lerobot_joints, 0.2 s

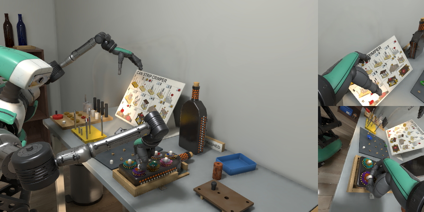R joints 123 64 -88 74 128 -94 -74, 573 -338 72, 0 0 -100, 0 100 0, 1, tips 18 34 106, 19 57 108, 7 44 69, -10 41 61, -21 40 55. L joints 141 55 -81 80 92 -74 35, 666 265 296, 20 -31 -93, -98 -4 -19, 96, tips 15 12 123, 21 -106 124, 4 -106 125, -13 -107 122, -28 -104 102. Torso joints 77. Base. Camera 354 -1146 555, 31 90 -30, 95 -31 4
{"right_j1.pos": 122.6, "right_j2.pos": 64.0, "right_j3.pos": -87.6, "right_j4.pos": 74.2, "right_j5.pos": 127.6, "right_j6.pos": -93.9, "right_j7.pos": -74.3, "right_grip.pos": 1, "right_thumb_x.pos": 17.5, "right_thumb_y.pos": 33.9, "right_thumb_z.pos": 106.2, "right_index_x.pos": 18.9, "right_index_y.pos": 56.5, "right_index_z.pos": 108.2, "right_middle_x.pos": 6.7, "right_middle_y.pos": 43.9, "right_middle_z.pos": 68.6, "right_ring_x.pos": -9.9, "right_ring_y.pos": 41.0, "right_ring_z.pos": 60.9, "right_little_x.pos": -21.3, "right_little_y.pos": 40.4, "right_little_z.pos": 55.1, "left_j1.pos": 140.9, "left_j2.pos": 55.3, "left_j3.pos": -81.0, "left_j4.pos": 80.3, "left_j5.pos": 91.6, "left_j6.pos": -74.4, "left_j7.pos": 35.5, "left_grip.pos": 100, "left_thumb_x.pos": 15.1, "left_thumb_y.pos": 12.0, "left_thumb_z.pos": 123.1, "left_index_x.pos": 21.1, "left_index_y.pos": -105.7, "left_index_z.pos": 124.2, "left_middle_x.pos": 4.0, "left_middle_y.pos": -106.2, "left_middle_z.pos": 125.3, "left_ring_x.pos": -12.5, "left_ring_y.pos": -106.9, "left_ring_z.pos": 121.5, "left_little_x.pos": -28.1, "left_little_y.pos": -104.4, "left_little_z.pos": 102.2, "t1.pos": 76.7, "forward.pos": 0.0, "left.pos": 0.0, "turn_left.pos": 0.0}

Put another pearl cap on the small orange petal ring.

{"right_j1.pos": 122.2, "right_j2.pos": 64.2, "right_j3.pos": -87.6, "right_j4.pos": 74.6, "right_j5.pos": 127.5, "right_j6.pos": -93.4, "right_j7.pos": -74.3, "right_grip.pos": 0, "right_thumb_x.pos": 17.1, "right_thumb_y.pos": 34.8, "right_thumb_z.pos": 105.3, "right_index_x.pos": 19.4, "right_index_y.pos": 53.5, "right_index_z.pos": 106.4, "right_middle_x.pos": 6.6, "right_middle_y.pos": 43.9, "right_middle_z.pos": 68.5, "right_ring_x.pos": -10.0, "right_ring_y.pos": 41.2, "right_ring_z.pos": 61.4, "right_little_x.pos": -21.0, "right_little_y.pos": 40.4, "right_little_z.pos": 55.1, "left_j1.pos": 140.9, "left_j2.pos": 55.3, "left_j3.pos": -81.0, "left_j4.pos": 80.3, "left_j5.pos": 91.6, "left_j6.pos": -74.4, "left_j7.pos": 35.5, "left_grip.pos": 100, "left_thumb_x.pos": 15.1, "left_thumb_y.pos": 12.0, "left_thumb_z.pos": 123.1, "left_index_x.pos": 21.1, "left_index_y.pos": -105.7, "left_index_z.pos": 124.2, "left_middle_x.pos": 4.0, "left_middle_y.pos": -106.2, "left_middle_z.pos": 125.3, "left_ring_x.pos": -12.5, "left_ring_y.pos": -106.9, "left_ring_z.pos": 121.5, "left_little_x.pos": -28.1, "left_little_y.pos": -104.4, "left_little_z.pos": 102.2, "t1.pos": 76.8, "forward.pos": -0.1, "left.pos": 0.0, "turn_left.pos": 0.0}
